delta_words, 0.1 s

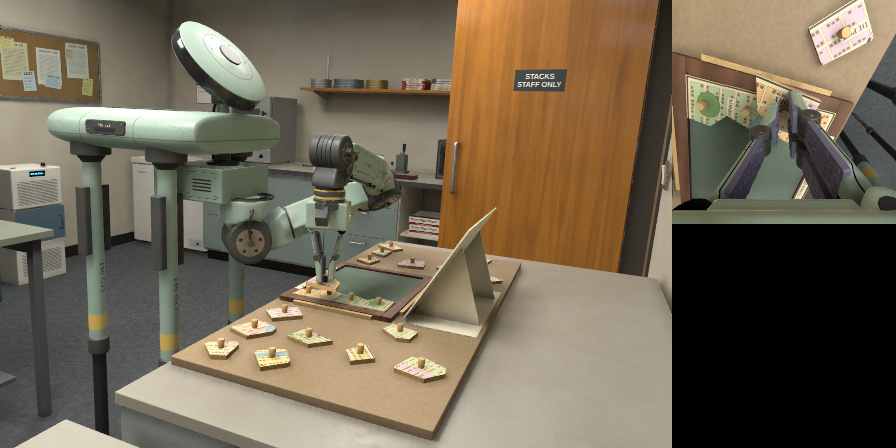R -6 314 1061, 0 100 -1, -99 0 17, 8. Base. Camera 403, 1 20 98, 100 -4 0

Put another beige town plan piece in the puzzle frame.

R left 3 away 20 cw 21 close 8
